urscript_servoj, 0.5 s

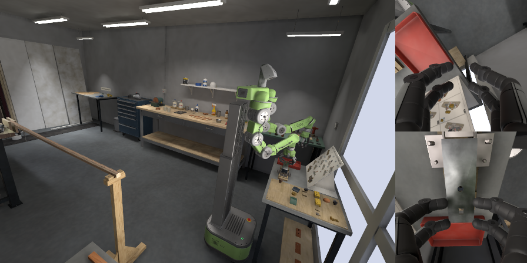R joints -52 -2 36 79 142 128 9, 337 182 79, 0 21 -98, -100 1 0, 34, tips 18 -25 131, 18 25 131, -18 25 130, -18 -25 131. L joints 38 -4 73 44 118 151 -43, 441 475 176, 0 0 -100, 54 84 0, 26, tips 18 21 146, 18 -21 147, -18 -21 147, -18 21 147. Torso joints 831. Base. Camera 278 -1432 766, -44 84 -32, 87 49 8
servoj([-0.9080, -0.0373, 0.6215, 1.3752, 2.4714, 2.2369, 0.1530]) # right
rq_move(185) # right
set_thumb([0.018, -0.025, 0.131]) # right
set_index([0.018, 0.025, 0.131]) # right
set_middle([-0.018, 0.025, 0.130]) # right
set_ring([-0.018, -0.025, 0.131]) # right
servoj([0.6556, -0.0616, 1.2808, 0.7645, 2.0540, 2.6287, -0.7490]) # left
rq_move(203) # left
set_thumb([0.018, 0.021, 0.146]) # left
set_index([0.018, -0.021, 0.147]) # left
set_middle([-0.018, -0.021, 0.147]) # left
set_ring([-0.018, 0.021, 0.147]) # left
set_torso([0.831])
set_base([0.000, 0.000, 0.0000])

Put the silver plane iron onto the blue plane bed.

servoj([-0.9090, -0.0236, 0.5732, 1.3557, 2.5110, 2.1664, 0.1760]) # right
rq_move(215) # right
set_thumb([0.018, -0.019, 0.128]) # right
set_index([0.018, 0.015, 0.127]) # right
set_middle([-0.018, 0.015, 0.126]) # right
set_ring([-0.018, -0.015, 0.127]) # right
